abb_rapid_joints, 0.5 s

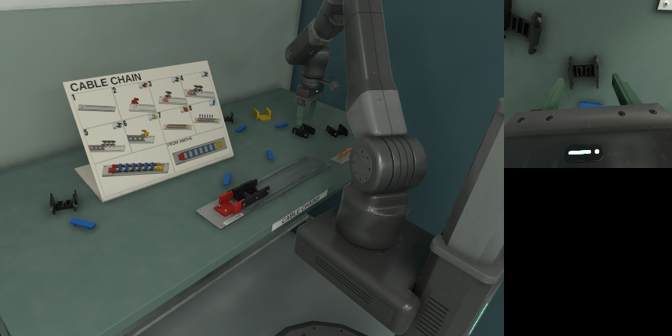R joints 25 47 78 0 55 143, 530 -291 65, 0 1 -100, -21 98 1, 76. Torso joints 478. Base. Camera -262 686 593, 63 -59 -52, -65 -76 8
MoveAbsJ [25.0,47.2,77.8,0.2,55.2,142.8], vmax, fine, tool0;
g_MoveTo 75.8;
Set_torso [478.3];
Set_base [0.0,0.0,0.0];

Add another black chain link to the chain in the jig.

MoveAbsJ [25.7,48.5,76.1,-0.1,55.4,144.5], vmax, fine, tool0;
Set_base [-0.1,0.2,0.0];
